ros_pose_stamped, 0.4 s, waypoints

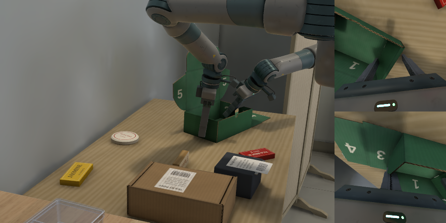R 587 -222 30, 59 2 -80, -6 100 -2, 3. L 545 9 38, 13 0 -99, -54 84 -7, 85. Base. Camera -303 1220 573, 61 -73 -31, -76 -65 3
right_pose: {position: {x: 0.5872, y: -0.2223, z: 0.0300}, orientation: {x: -0.031, y: 0.949, z: -0.002, w: 0.313}}
right_gripper: {position: 0.0028}
left_pose: {position: {x: 0.5453, y: 0.0086, z: 0.0385}, orientation: {x: -0.286, y: 0.956, z: -0.020, w: 0.061}}
left_gripper: {position: 0.0853}
base: {forward: 0.0000, left: 0.0000, turn_left: 0.000}

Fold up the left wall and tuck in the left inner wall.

right_pose: {position: {x: 0.5865, y: -0.2233, z: 0.0241}, orientation: {x: -0.038, y: 0.952, z: -0.016, w: 0.303}}
right_gripper: {position: 0.0000}
left_pose: {position: {x: 0.5680, y: 0.0068, z: 0.0360}, orientation: {x: -0.119, y: 0.991, z: 0.029, w: 0.047}}
left_gripper: {position: 0.0584}
